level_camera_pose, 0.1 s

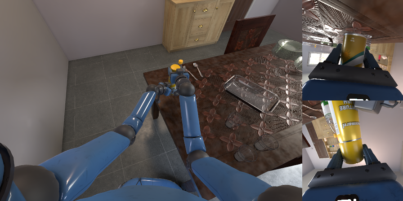R 146 504 625, -10 23 97, -99 0 -10, 60. L 154 673 631, 66 50 57, -65 0 76, 64. Camera 772, 0 79 61, 100 0 0
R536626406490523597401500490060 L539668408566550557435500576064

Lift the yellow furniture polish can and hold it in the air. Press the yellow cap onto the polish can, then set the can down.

R536631406490526596401500490052 L539665408566549557434500576055
